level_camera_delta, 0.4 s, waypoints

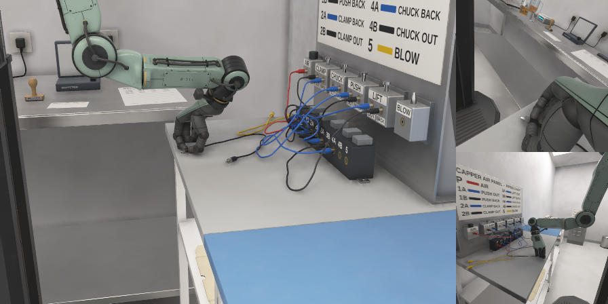R -111 480 1428, -12 98 -15, -66 3 75, 0, tips 22 41 128, 25 67 130, 8 52 83, -13 48 74. Base. Camera 477, 0 32 95, 100 1 0

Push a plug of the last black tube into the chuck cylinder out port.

R505483486500507499500t503519490i504484490m500501495r500500497 B500500500
